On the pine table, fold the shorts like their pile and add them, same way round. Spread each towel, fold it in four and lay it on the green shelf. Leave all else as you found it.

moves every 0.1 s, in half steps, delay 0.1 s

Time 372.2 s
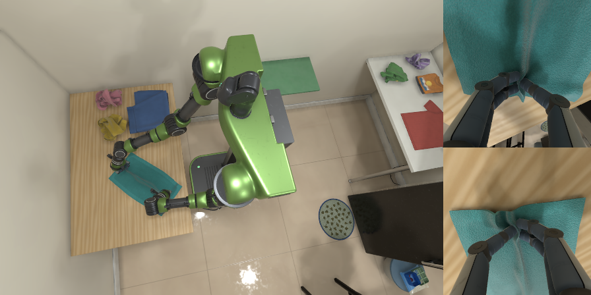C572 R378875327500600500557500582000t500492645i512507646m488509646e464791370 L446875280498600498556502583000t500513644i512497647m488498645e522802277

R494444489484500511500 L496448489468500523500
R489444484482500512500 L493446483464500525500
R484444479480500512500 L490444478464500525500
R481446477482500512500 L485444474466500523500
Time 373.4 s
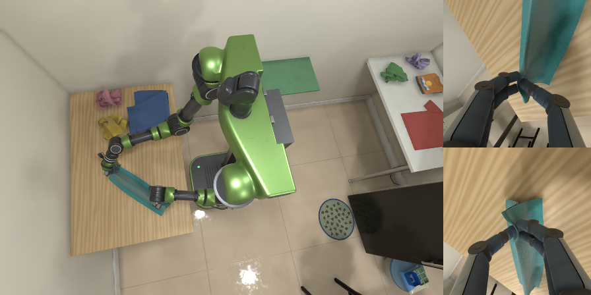C572 R370851317486597480555524580000t500492645i512507646m488509646e468793372 L440851269472586458548551572000t500512644i512497647m488498645e533802277

hold
hold
hold
hold
R496486491 L496486491496500503500
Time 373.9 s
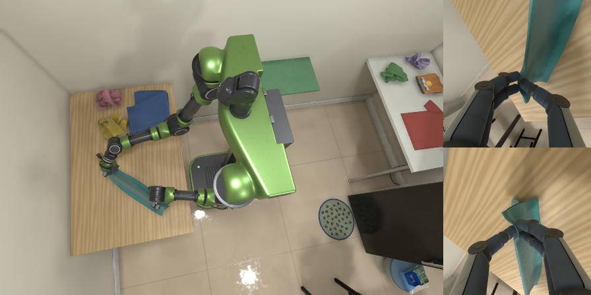C572 R369849316485597479555526580000t500492645i512507646m488509646e468793371 L439850268470585456547553571000t500512644i512497647m488498645e533802277

R491472483 L491472483
R488468480 L488468482494500503500
R491474487 L493474487494500503500
R503490504496500503500 L502492502494500503500
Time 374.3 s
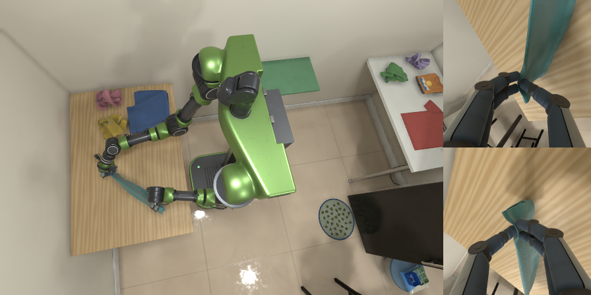C572 R367846313485597479555526580000t500492645i512507646m488509646e466792370 L437846266469584455547555570000t500512644i512497647m488498645e532802277

R516504519494500503500 L514506518494500503500
R525516534491500506500 L525516534
R531518543491500506500 L530518541496500503500
R533518547489500506500 L533516545494500503500
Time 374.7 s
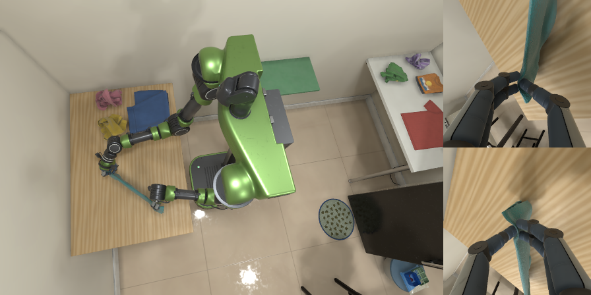C572 R369847316483596476554529579000t500492645i512507646m488509646e469793372 L439847268468582453546557568000t500512644i512497647m488498645e534802277

R533514547489500508500 L533514545495502505500
R531512545489500508500 L533512545495502505500
R531512545489500508500 L531512545
R531510543489500506500 L531512543494500503500
